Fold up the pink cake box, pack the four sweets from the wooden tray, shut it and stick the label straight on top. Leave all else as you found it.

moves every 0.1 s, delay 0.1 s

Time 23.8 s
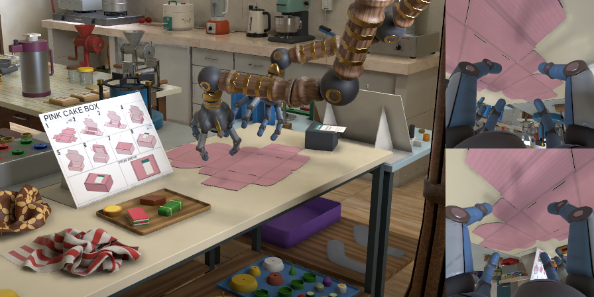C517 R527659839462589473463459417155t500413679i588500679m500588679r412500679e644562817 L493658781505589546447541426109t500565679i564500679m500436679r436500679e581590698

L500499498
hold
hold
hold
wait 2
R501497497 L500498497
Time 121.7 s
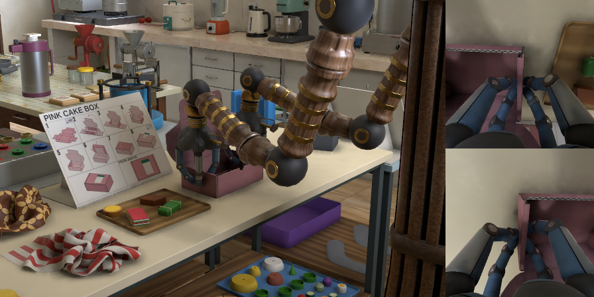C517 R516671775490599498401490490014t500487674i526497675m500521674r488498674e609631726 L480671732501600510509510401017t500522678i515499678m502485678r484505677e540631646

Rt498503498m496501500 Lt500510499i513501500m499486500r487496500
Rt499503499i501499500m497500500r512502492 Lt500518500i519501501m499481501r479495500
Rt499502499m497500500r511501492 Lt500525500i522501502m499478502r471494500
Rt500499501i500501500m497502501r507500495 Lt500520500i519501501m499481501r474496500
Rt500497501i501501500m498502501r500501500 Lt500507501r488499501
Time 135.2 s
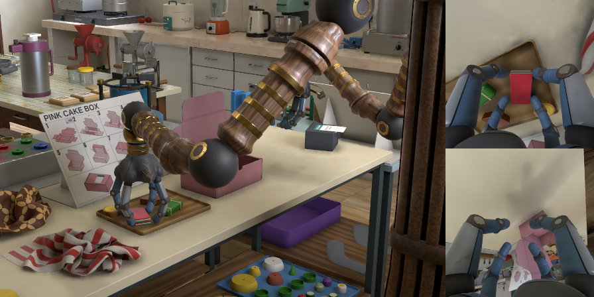C517 R547641800460588476448457427065t500458679i542500679m500543679r458500679e635630747 L441676674500600500460500408076t500548678i548500678m500452679r451500679e495609584

Lt500496500i496500500m500505500r504500500
Lt500496500i496500500m500505500r504500500
Lt500496500i496500500m500505500r504500500
Lt500500501i499500500m500501500r501500500
Lt500497499i495501498m500505498r505500498
Lt500494498i491501497m499510497r510499497
Lt500492497i489501496m499511496r512499496
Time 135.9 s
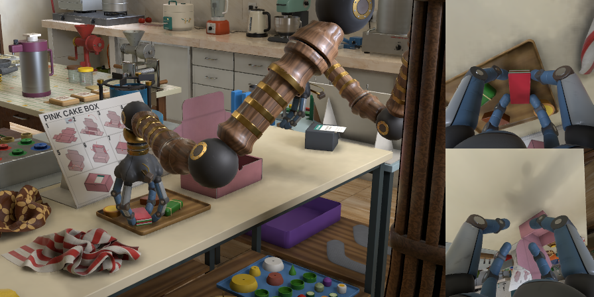C517 R547641800460588476448457427065t500458679i542500679m500543679r458500679e635630747 L441676674500600500460500408065t500543679i543499678m501458679r456501678e495609584

Lr510499497
Li491502497r509498497
Lm497509496r508497497
Li492503498m497509497
Li492504497r508496497
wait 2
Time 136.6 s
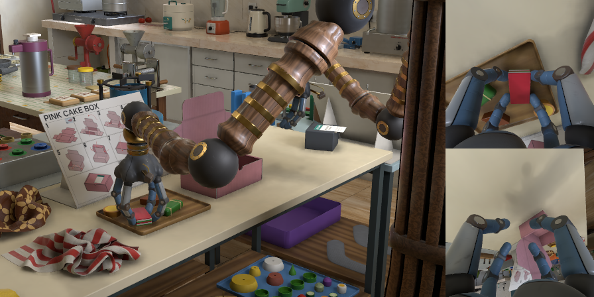C517 R547641800460588476448457427065t500458679i542500679m500543679r458500679e635630747 L441676674500600500460500408062t500542678i541499677m502460678r458502678e495609584

L501498500
Li492505498m496508497
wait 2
L501488499i492505497m495508497r508495497
L501475499
L501465500
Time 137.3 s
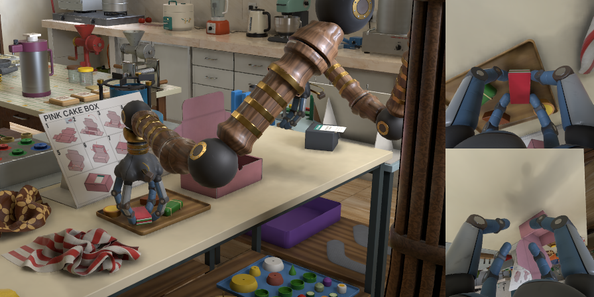C517 R547641800460588476448457427065t500458679i542500679m500543679r458500679e635630747 L441675674500600500460500408062t500542678i542499678m502460678r458501678e494609584

L503460502
L509461510500496500500i492506497m494508497e484486504
L518469520500492500500e479481506
L528480531501487501500i492507497r508494497e479481511
L536490539501483501500e487492521
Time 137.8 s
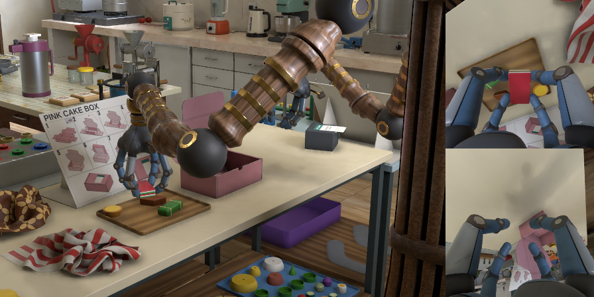C517 R547641800460588476448457427065t500458679i542500679m500543679r458500679e635630747 L445655678499600501466500406062t500542678i541499678m501460678r458501678e487602584

L539494543502481500500e489496527
L539494543502482500500e491499531
L538495543502484501500e489495533
L538496544502487501500e492497537
L536498544501491500500e498503542
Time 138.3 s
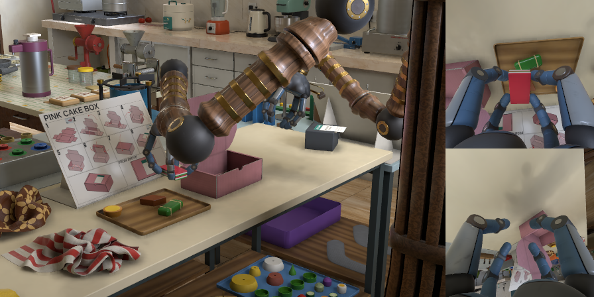C517 R547641800460588476448457427065t500458679i542500679m500543679r458500679e635630747 L465652702496600502499502400062t500542678i541499678m501460678r458501678e481599598

L537500544501495500500t500493497m493508497r508493497e502506544
L536501545e503503545
L535502545e504500546
L535502545501500500500e506499546
L535502544e508498546
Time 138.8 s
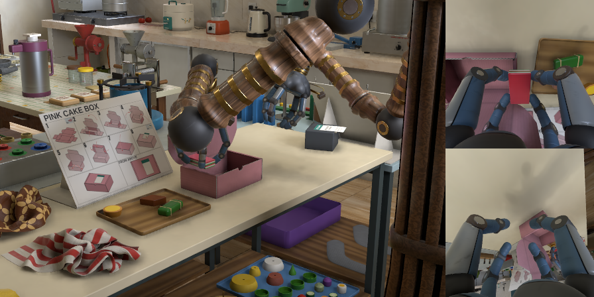C517 R547641800460588476448457427065t500458679i542500679m500543679r458500679e635630747 L486652729496600502508503400062t500542678i541499678m501460678r458501678e482600628

L535502544e509496547
L534502543e510495546
L527501535e510495537
L519501524e508496526
L509500511
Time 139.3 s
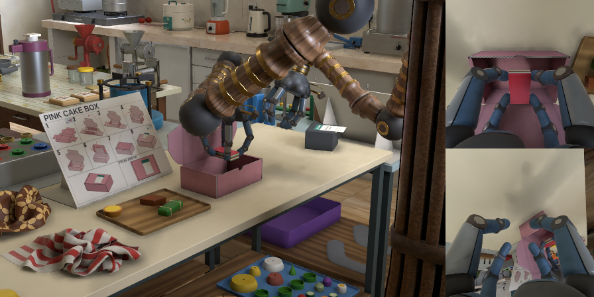C517 R547641800460588476448456427065t500458679i542500679m500543679r458500679e635630747 L502654751496600502508502400062t500542678i541499678m501460678r458501678e486598647

L503499502
hold
hold
hold
hold
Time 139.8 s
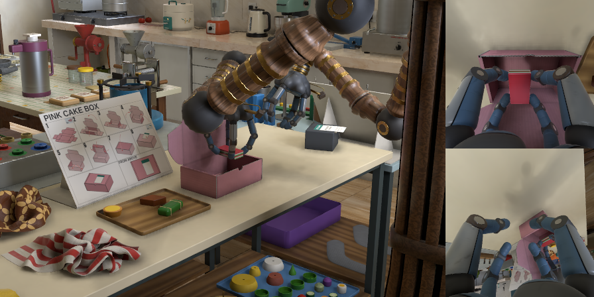C517 R547641800460588476448456427065t500458679i542500679m500543679r458500679e635630747 L505654754496600503508503400062t500542678i541499678m501460678r458501678e487597650

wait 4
L500499498
L499499498
hold
hold
hold
L498513500499500499500
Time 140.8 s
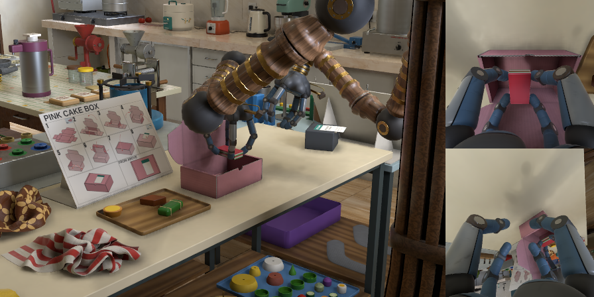C517 R547641800460588476448456427065t500458679i542500679m500543679r458500679e635630747 L504654754496600503508503400062t500542678i541499678m501460678r458501678e487597650

L496526502498500497500
L496529503498500497500
L496526503499500498500
L497524501
L499521499e504503501
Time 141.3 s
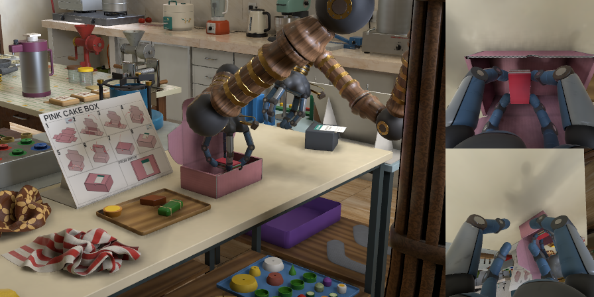C517 R547641800460588476448456427065t500458679i542500679m500543679r458500679e635630747 L503666755500600500508500400062t500542678i541499678m501460678r458501678e490600652

L501519498e503503501
L500517498e504504501
L500510499
L500503499t500495498i494504498m496507498r506496498
Lt500498499i498502499m498502499r502498499
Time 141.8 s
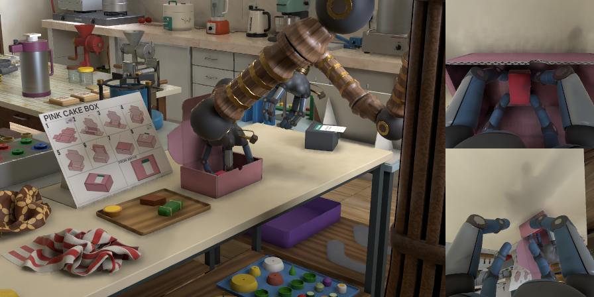C517 R547641800460588476448456427065t500458679i542500679m500543679r458500679e635630747 L502676755500600500508500400062t500542678i541499678m501460678r458501678e492602651

Lt500501500i501500500m500499500r499500500
Lt500501500m500499500r499500500
Lt500502500i502501500m499498500r498499500
Lt500503500i502501500m499498500r497499500
Li502501500m499498500
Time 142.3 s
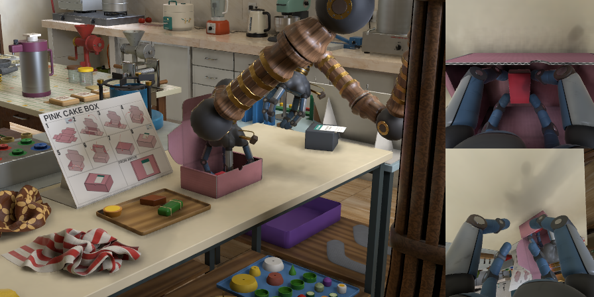C517 R547641800460588476448456427065t500458679i542500679m500543679r458500679e635630747 L502677755500600500508500400067t500544678i544498678m502458678r456501678e492602651

hold
L500499499501500499500m500498500
L500497498505500495500i502501500m499497500
L500496498510500492500t500501501r499499501
L500496497513500490500
L500495498513500490500
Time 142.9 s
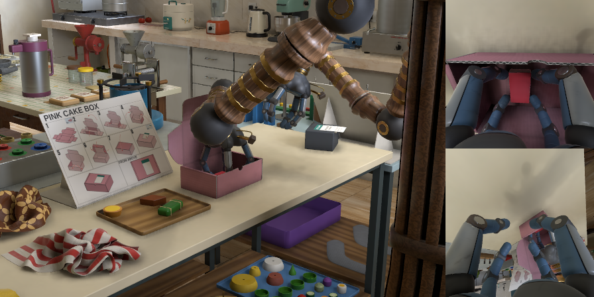C517 R547641800460588476448456427065t500458679i542500679m500543679r458500679e635630747 L503676756508599510508510401073t500547679i547500678m501454678r453500678e493607642

L500495499513500490500i500500501m500499500
L502496501513500490500e507513477
L505497504512500490500
L508497508512500490500
L510497510512500490500
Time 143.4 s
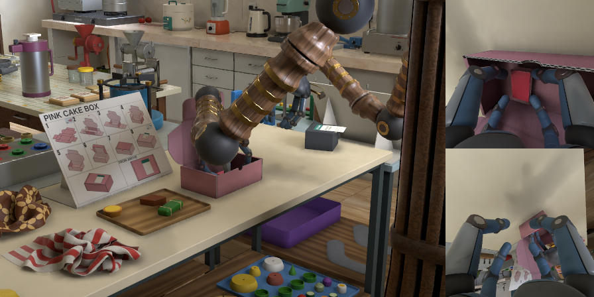C517 R547641800460588476448456427065t500458679i542500679m500543679r458500679e635630747 L504674757525592531511529405075t500547679i547500679m501453678r453500679e497613632

L509497509512500490500
L505497505508500494500
hold
hold
hold
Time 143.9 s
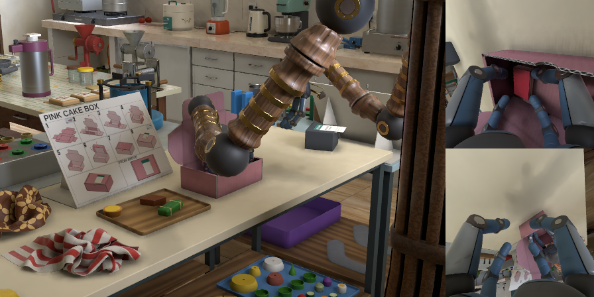C517 R547641800460588476448456427065t500458679i542500679m500543679r458500679e635630747 L508672762536582545516542411075t500547679i547500679m501453678r453500679e502618628

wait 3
L495482489492500507500
L489465479484500514500e469473511
L484457472482500517500i501500500e463466513
L480459466482500518500t500502500i503500500m500498500r497500500e466467511
L475466461485500515500e472473503
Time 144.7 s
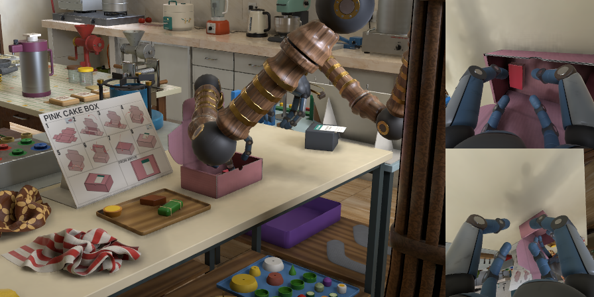C517 R547641800460588476448456427065t500458679i542500679m500543679r458500679e635630747 L502659752518595526509525404075t500547679i547500679m501453678r453500679e489607630

L471476458488500512500t500502500e478479492
L467488454491499508500e485487479
L465496452494499504500e490493469
L464500450495500503500e492496465
L463500451495501503500e493495465
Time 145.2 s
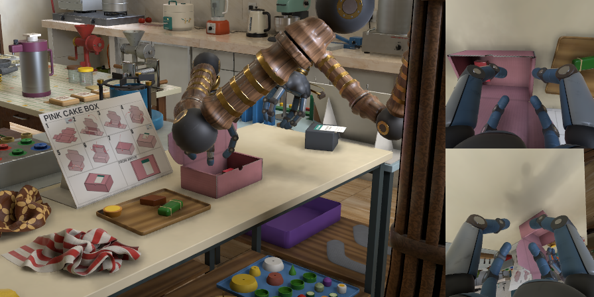C517 R547641800460588476448456427065t500458679i542500679m500543679r458500679e635630747 L487651730502599511508511401079t500549679i550500679m501451678r450500679e483602620

L466499455495503503500e493492468
L471500459496506503500e493490471
L478500467496513502500
L485500475497520501500
L490500482498525501500
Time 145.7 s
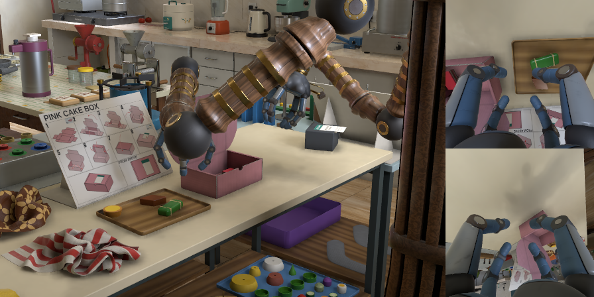C517 R547641800460588476448456427065t500458679i542500679m500543679r458500679e635630747 L469651707497600504496504400079t500549679i550500679m501451678r450500679e479598602

L493501486498527500500
L495501487498528500500
L494500487499528500500
L494500487499529500500e489480490
L495500487499529499500
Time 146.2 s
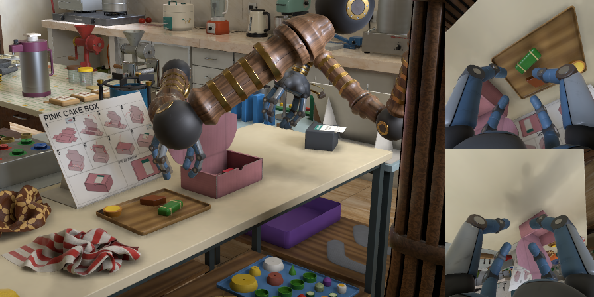C517 R547641800460588476448456427065t500458679i542500679m500543679r458500679e635630747 L465652699498600502447501415079t500549679i550500679m501451678r450500679e475590593

L495500487499528499500
L495500487499528500500
L495500487499529500500
L495500488499527500500
L497500493499516500500
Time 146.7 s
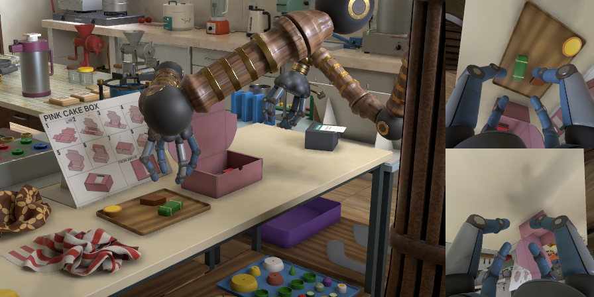C517 R547641800460588476448456427065t500458679i542500679m500543679r458500679e635630747 L462653692500600501410500457079t500549679i550500679m501451678r450500679e470580587

hold
hold
L501499500500500500500
hold
hold
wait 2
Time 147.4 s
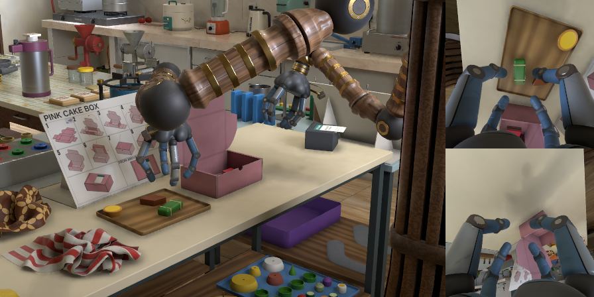C517 R547641800460588476448457427065t500458679i542500679m500543679r458500679e635630747 L461653690500600500404500470079t500549679i550500679m501451678r450500679e469578586

hold
L502499501
hold
L502499500
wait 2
L501518499t500498500i498500500m499502500r503500500
L501536499t500496499i495500499m499503499r504500499e506513504
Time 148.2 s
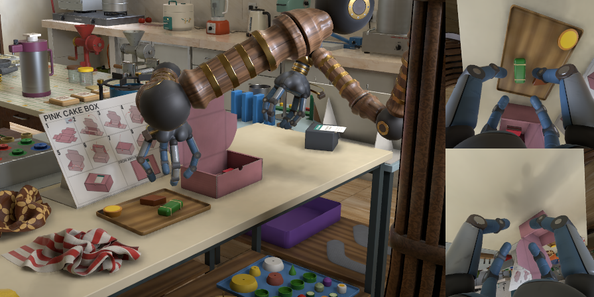C517 R547641800460588476448457427065t500458679i542500679m500543679r458500679e635630747 L461653690500600500404500470079t500549679i550500679m501451678r450500679e469578586

L502539499500499500500t500498500i498500500m500501500r502500500
L502534499m500501501
L501531499m500500501
L501526499
L501515499
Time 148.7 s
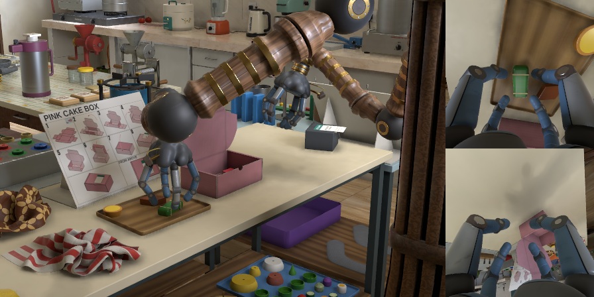C517 R547641800460588476448457427065t500458679i542500679m500543679r458500679e635630747 L461672690501600499405501470075t500547679i547500679m500452679r452500679e473585588

hold
L501499500
Lt500497500i497500500m500503500r503500500
Lt500495500i495500500m500505500r505500500
Lt500495500i495500500m500505500
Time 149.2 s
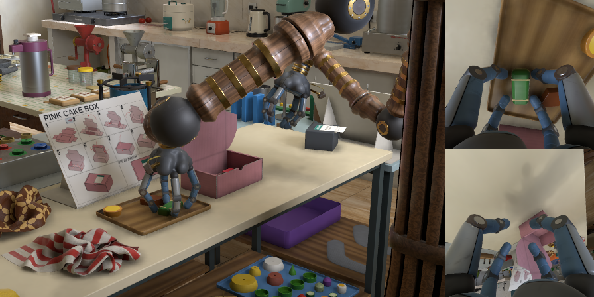C517 R547641800460588476448457427065t500458679i542500679m500543679r458500679e635630747 L461676690500600500405500470072t500546679i546500679m500454679r454500679e474587588

Lt500495500i495500500m500505500r505500500
Lt500495500i495500500m500505500r505500500
Lt500495500i495500500m500505500r505500500
Lt500495500i495500500m500505500r505500500
Lt500499500i499500500m500501500r501500500
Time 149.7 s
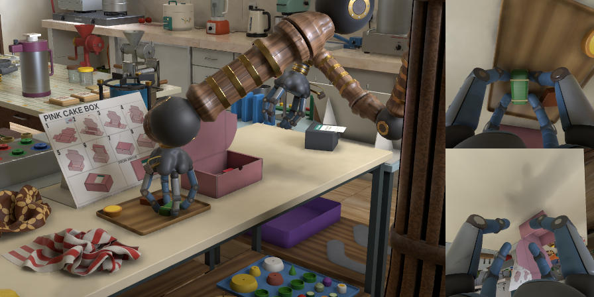C517 R547641800460588476448457427065t500458679i542500679m500543679r458500679e635630747 L461676690500600500405500470057t500538679i539499679m500461679r461500679e474587588

Lt500497498i495501498m500505498r505500498
Lt500494497i490501496m500510496r509500496
Lt500491496i487501495m499512495r512499495
hold
Li489503496r509498497
Lr509497497
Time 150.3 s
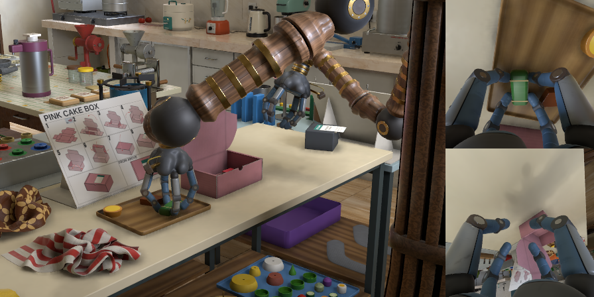C517 R547641800460588476448457427065t500458679i542500679m500543679r458500679e635630747 L461676690500600500405500470052t500536678i537498678m501464678r464501678e474587588

Li490504496
L501497500m497509497
L501487500
L501476500i490505496r509496497
L501465499
L502458500500499500500
L502461503500493500500
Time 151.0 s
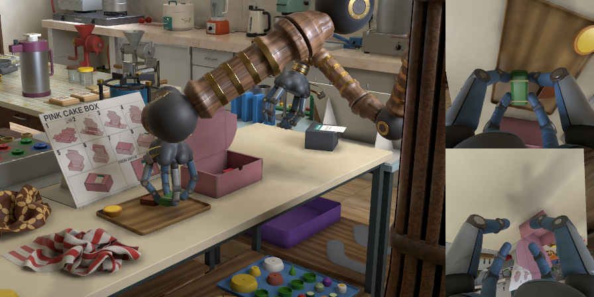C517 R547641800460588476448456427065t500458679i542500679m500543679r458500679e635630747 L461665690500600500405500469052t500536678i537498678m501464678r464501678e471582586

L504472506500486500500i490506496m496509497r509496497e496495506
L505484509501479500500e500504509
L506492512501474500500e504512512
L507496512501472500500e506516514
L507497512501471501500i489507495r509495496e507516513
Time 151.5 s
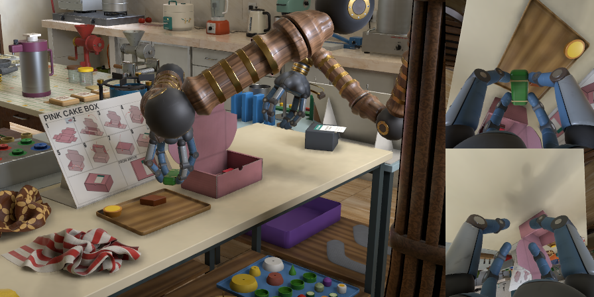C517 R547641800460588476448457427065t500458679i542500679m500543679r458500679e635630747 L463654695500600501422501438052t500536678i537499678m501464678r464501678e472585590

L507497512501471501500e507516514
L508496512501472500500
L507496513502472500500
L507496512501472501500i490508496m495509496r508494497
L508496513501473501500
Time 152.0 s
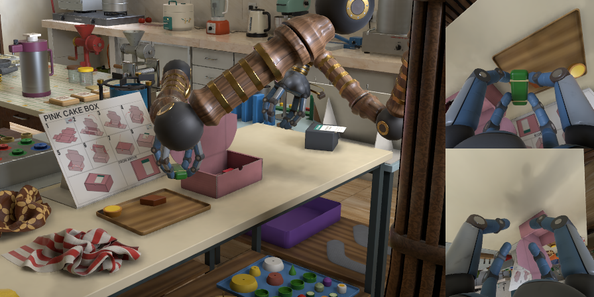C517 R547641800460588476448457427065t500458679i542500679m500543679r458500679e635630747 L466652702498600503467502406052t500536678i537499678m501464678r464501678e477594597

L509497515501474501500
L514498520501479500500
L520499527501484500500e504507529
L527501536501491501500e502503537
L532502543501497501500m494509497e502502544
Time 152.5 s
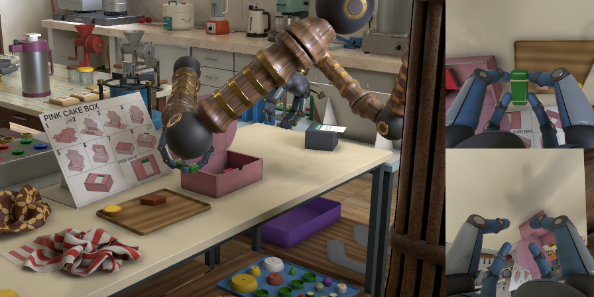C517 R547641800460588476448457427065t500458679i542500679m500543679r458500679e635630747 L474651714496600503507503400052t500536678i537499678m501464678r464501678e481600611

L535502546e503501547
L536502546e505499549
L536502546e507497549
L535502544501500500500e509496547
L529502536m493509497e508496538
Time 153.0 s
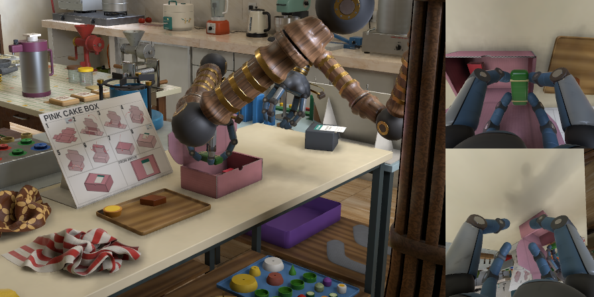C517 R547641800460588476448457427065t500458679i542500679m500543679r458500679e635630747 L491653737496600503508503400052t500536678i537499678m501464678r464501678e483600633

L520501525
L509499512
L502498502
hold
R500499498 Lm493509496r509493497
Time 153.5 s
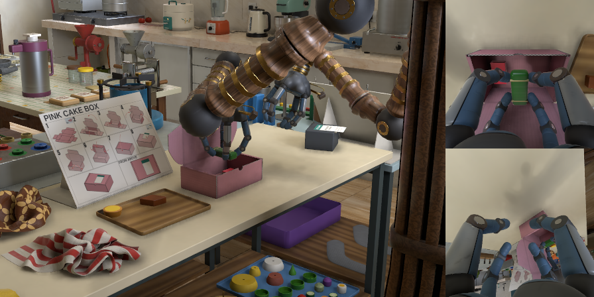C517 R547641800460588476448456427065t500458679i542500679m500543679r458500679e635630747 L500654749496600503508503400052t500536678i537499678m501464678r463501678e486598645

hold
hold
hold
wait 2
L499499498
hold
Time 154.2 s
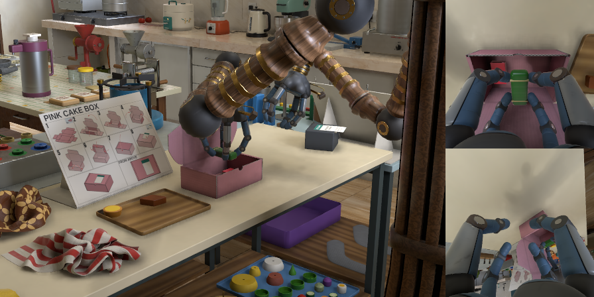C517 R547641800460588476448456427065t500458679i542500679m500543679r458500679e635630747 L500654749496600503508504400052t500536678i537499678m501464678r463501678e485598645

hold
hold
L499513500499500499500
L498526502498500498500
L498530502498500497500
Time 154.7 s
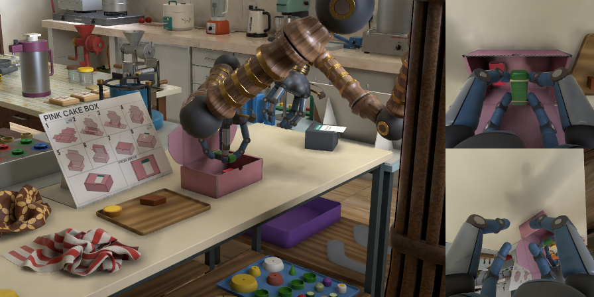C517 R547641800460588476448456427065t500458679i542500679m500543679r458500679e635630747 L499658749497600502508502400052t500536678i537499678m501464678r463501678e486599645

L498527502498500498500
L499524500499500499500
L500520499e504503500
L500519498e503503500
L500518499e504504501
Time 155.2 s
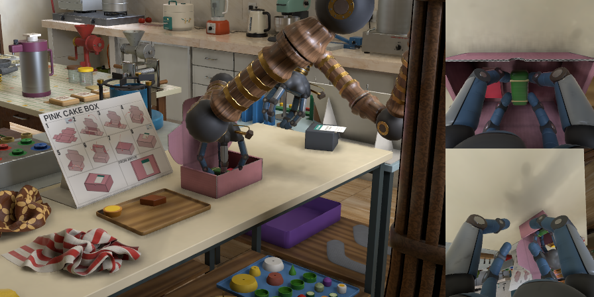C517 R547641800460588476448456427065t500458679i542500679m500543679r458500679e635630747 L499673750500600499508499400052t500536678i537499678m501464678r463501678e490602646

L501511499e503503501
Lt501495498i492504497m496507497r507496497
Lt500498499i497502499m498502499r502498499
L500499498t500501500i501500500m500499500r499500500
Lt500501500i501501500m500499500r499500500
L500499499t500502500i502501500m500498500r498499500
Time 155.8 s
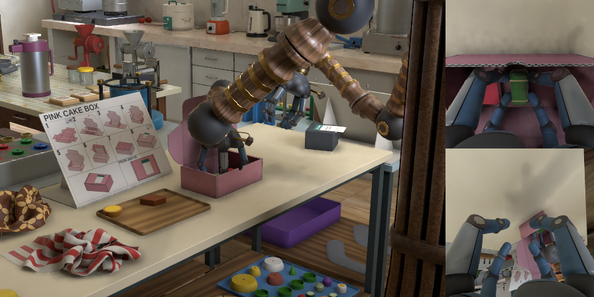C517 R547641800460588476448456427065t500458679i542500679m500543679r458500679e635630747 L499677750500600500508500400055t500537678i538498678m502463678r462502678e491603646

Lt500503500i502501500m499498500r497499500
Lt500504500i504501500m499496500r495499500
Lt500504500i504501500
Lt500502500i504501500r498500500
Li501500500
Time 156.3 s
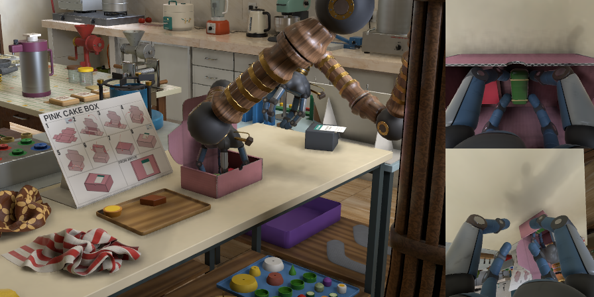C517 R547641800460588476448456427065t500458679i542500679m500543679r458500679e635630747 L499676750500600500508500400064t500542678i542499678m501459678r458501678e491603646

hold
L499499500502500498500
L497498501505500496500
L497497500508500494500
L499496498511500492500m500499500
L501496497512500491500t500501500i501500500m499498500r499499500
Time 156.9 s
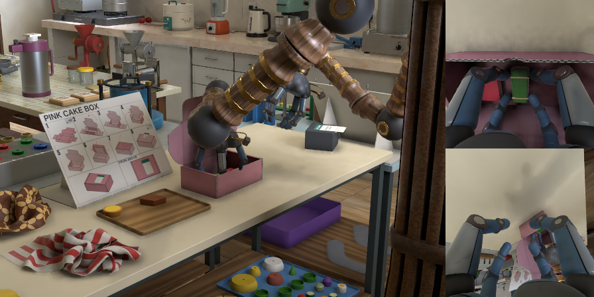C517 R547641800460588476448456427065t500458679i542500679m500543679r458500679e635630747 L498676751505600506508506400064t500543678i543499678m501458678r457501678e491605642

L500497498512500491500
L502497502511500491500
L505497505510500492500i500501500e507508487
L508497507509500493500
L509497508508500494500
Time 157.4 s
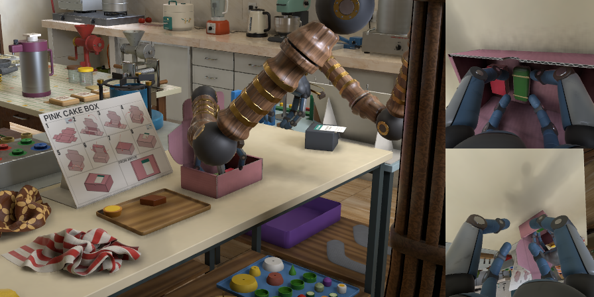C517 R547641800460588476448456427065t500458679i542500679m500543679r458500679e635630747 L499674753521594527511525404067t500544678i543499678m500457678r456500678e495612630

L506498505505500496500
hold
hold
hold
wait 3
L497481491495500505500
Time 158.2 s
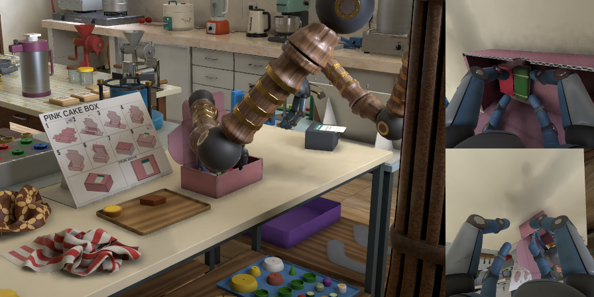C517 R547641800460588476448456427065t500458679i542500679m500543679r458500679e635630747 L502673756527590534512532406067t500543678i543500678m500456678r456500678e497615628

L493462482489500510500
L490452476486499514500e470471511
L487452472486499516500t500504500i504500500m500496500r496500500
L479465464488500513500
L472481457491500508500
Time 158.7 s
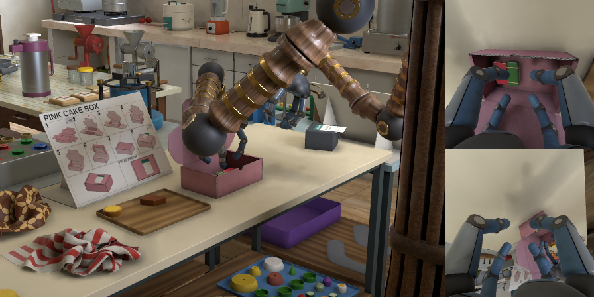C517 R547641800460588476448456427065t500458679i542500679m500543679r458500679e635630747 L497655745508598518509517402069t500544678i544500678m500456678r456500678e487605630

L466493452494500504500e488492469
L464499450495500503500e491494462
L462500449496500503500e494495461
L462500451496500502500e495495462
L459500455496500501500e494492467
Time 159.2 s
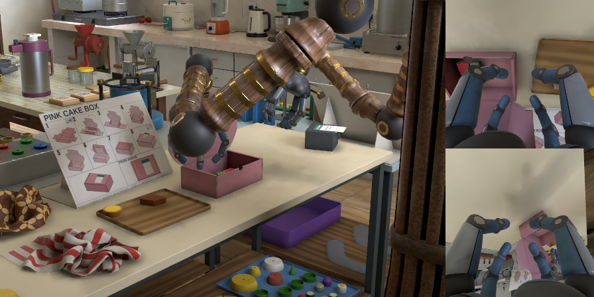C517 R547641800460588476448456427065t500458679i542500679m500543679r458500679e635630747 L479651720498600508508508401075t500547678i547500678m500453678r453500679e482601612

L455501461497501501500e493489472
L451501467497502501500e491486478
L447501471498502500500e489484484
L446501473498502499500e489483489
L445501474498502499500e489483492
